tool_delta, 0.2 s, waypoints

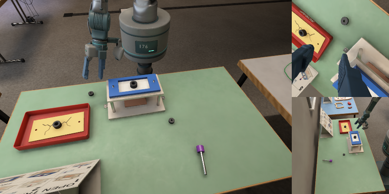R -225 528 568, -15 92 -36, 83 32 47, 56. Base. Camera 695, 1 77 64, 100 -1 0

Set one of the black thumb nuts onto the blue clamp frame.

R510497503498505495500 B501501500
